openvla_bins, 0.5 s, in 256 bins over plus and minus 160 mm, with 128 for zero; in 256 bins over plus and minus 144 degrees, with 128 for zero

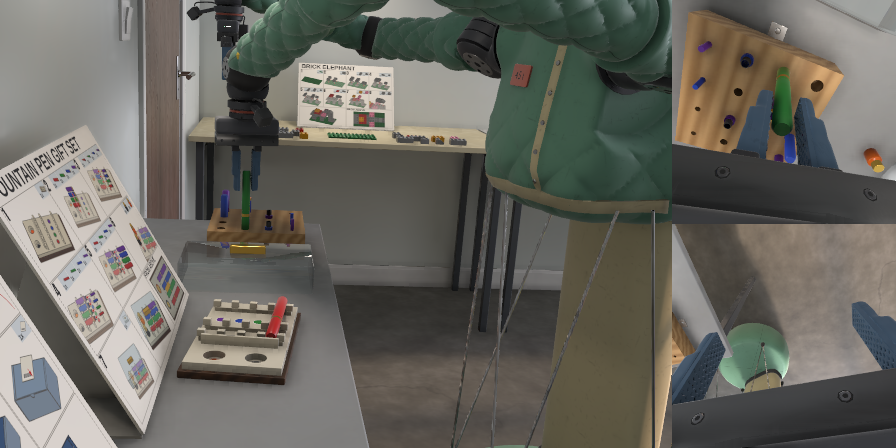R -255 -355 1788, -5 97 25, -8 -25 96, 110. L -166 -74 1394, -5 97 25, -97 1 -23, 21. Camera 422, 5 -97 -25

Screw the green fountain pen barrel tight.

128 128 128 128 128 128 255 128 128 128 128 128 128 0
